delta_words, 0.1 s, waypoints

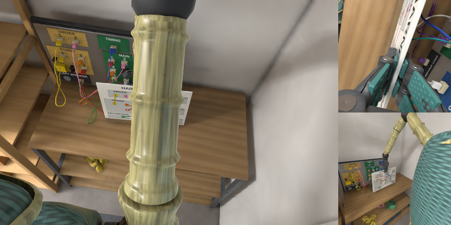R -37 910 658, 0 100 1, 6 -1 100, 5. Camera 1954, 7 85 52, 100 -8 0

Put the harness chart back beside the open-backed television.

R down 4 tipaway 0 open 33
